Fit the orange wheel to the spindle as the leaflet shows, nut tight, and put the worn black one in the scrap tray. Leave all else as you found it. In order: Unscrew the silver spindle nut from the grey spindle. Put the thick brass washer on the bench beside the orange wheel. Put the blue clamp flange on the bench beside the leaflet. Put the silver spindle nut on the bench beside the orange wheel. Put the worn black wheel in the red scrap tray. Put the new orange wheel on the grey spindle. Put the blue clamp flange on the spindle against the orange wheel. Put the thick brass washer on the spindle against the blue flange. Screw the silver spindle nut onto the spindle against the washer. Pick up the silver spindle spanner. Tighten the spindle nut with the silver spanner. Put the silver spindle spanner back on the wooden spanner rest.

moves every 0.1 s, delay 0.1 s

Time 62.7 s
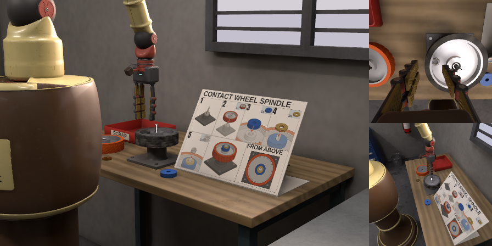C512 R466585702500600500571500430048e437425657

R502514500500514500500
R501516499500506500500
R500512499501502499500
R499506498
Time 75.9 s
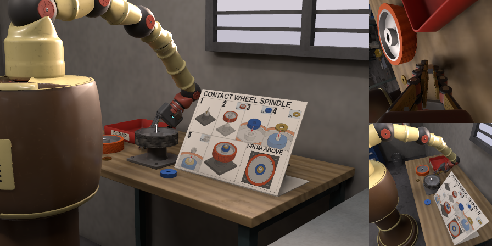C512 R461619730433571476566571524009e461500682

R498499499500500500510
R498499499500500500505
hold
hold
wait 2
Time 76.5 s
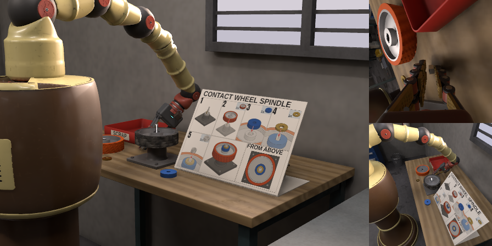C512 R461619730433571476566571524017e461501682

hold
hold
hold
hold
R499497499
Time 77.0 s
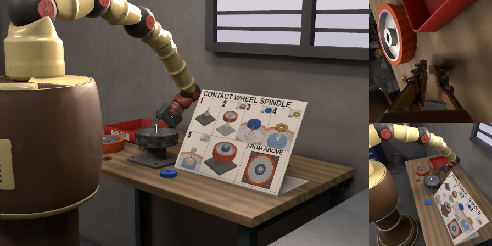C512 R461619730433571476566571524014e461500682

hold
hold
R499498499
hold
R500498499
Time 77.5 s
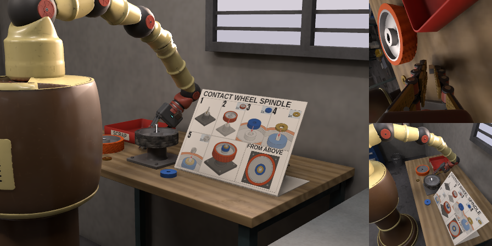C512 R461619730433571476566571524014e461500682

R501497500
R503496500
R504496501
R503496500
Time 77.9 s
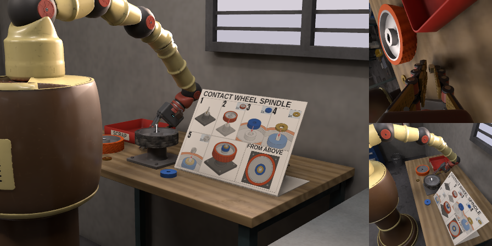C512 R463618730433571476566571524014e461501682

R501496500
hold
hold
R499498499
R499498499501500499520
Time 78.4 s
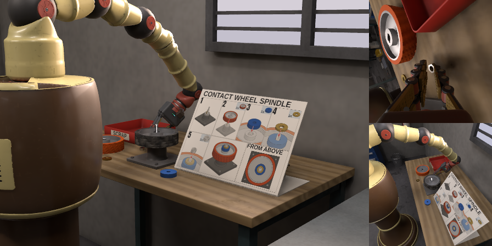C512 R463618730433571476566571524014e461501682

R497496498503500493500
R494494498505500487500
R493493497506500483500
R492494496506500482500
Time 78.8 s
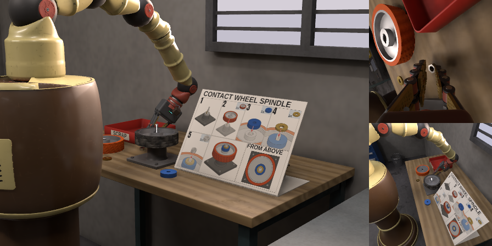C512 R462617730443579480574561528020e459491682

R494493497506500483500
R495493498505499483500
R496494498505499483500
R496495498506500483500
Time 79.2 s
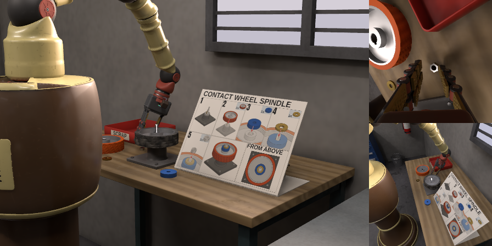C512 R460615729465593487587538532034e451471682

R497495498506500483500
R497495498506500483500
R497495498506500484500
R497496498505500485500
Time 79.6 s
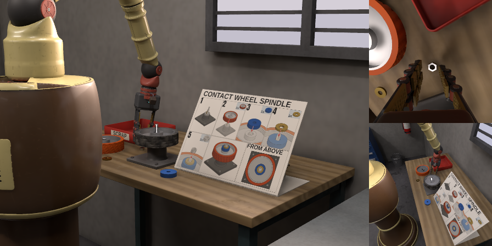C512 R459614729488599496593512534034e442458680

R498496499503500490500
hold
hold
hold
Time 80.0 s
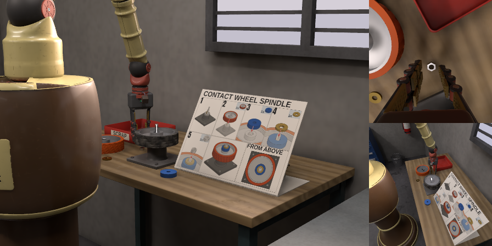C512 R458613729500600500594500534034e436453680

hold
hold
R500499498
hold
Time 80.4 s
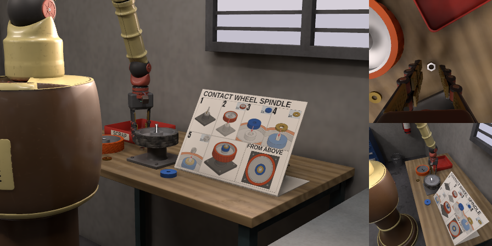C512 R458613729500600500594500534034e436453680

R501499498
hold
hold
hold
R500487499500500500532
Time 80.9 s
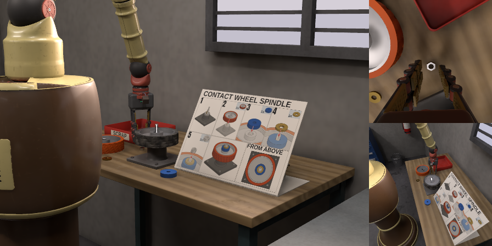C512 R458613728500600500594500534034e436454680

R500475499500502500500
R500461500501509500500
R500454498500516500500
R501448497500521500500
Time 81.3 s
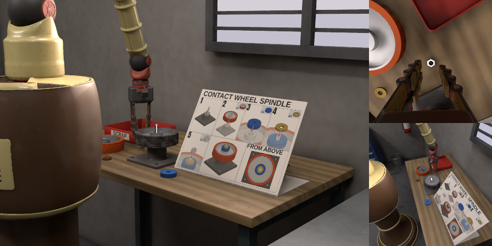C512 R458605728500600501596500529038e435446677

R503449493499523500500
R509455482499526500500
R514465469499527501500
R519479458500526501500
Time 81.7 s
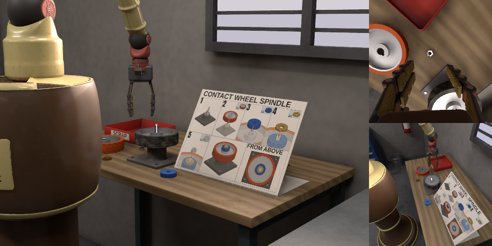C512 R460584725501600501600499496066e432430668

R521490453500524501500
R521497451499522500500
R521499452499521500500
R520501453499520500500
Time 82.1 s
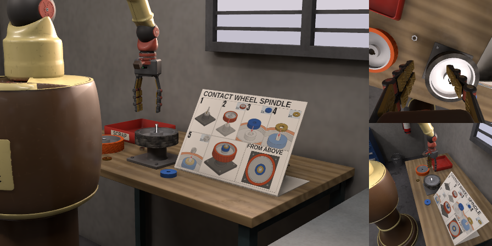C512 R468579706500600501592501460066e436423656

R518503458499520500500
R512513472499517500500
R505524488499513499500
R500528498499507499500
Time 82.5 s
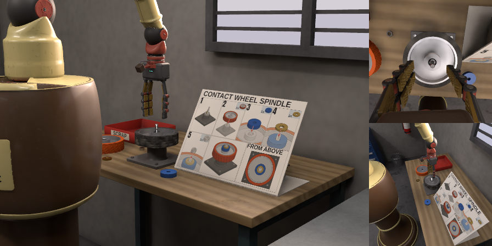C512 R476582690499600501577501436066e443422649

R498525500
R498520499
R499516498
R499511498
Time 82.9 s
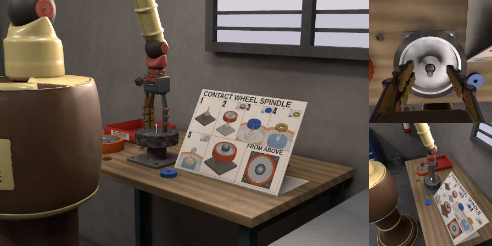C512 R476593689500600500573500431066e447430654

R499507499
R500503500
hold
hold
